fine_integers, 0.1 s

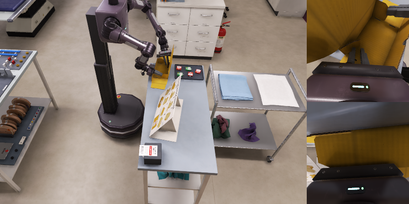R 429 -57 870, 93 -5 -36, 5 100 1, 2. L 465 128 852, 30 -63 -72, -91 -40 -3, 15. Base. Camera 577 -1607 2181, -9 68 -73, 99 15 1
42928,-5653,86959,572,19341,-309,190,46490,12789,85226,21677,-14312,9059,1462,0,0,0

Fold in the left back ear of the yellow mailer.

42935,-5613,86855,537,19371,-324,83,45444,13007,86043,22098,-13199,8624,1474,5,1,2
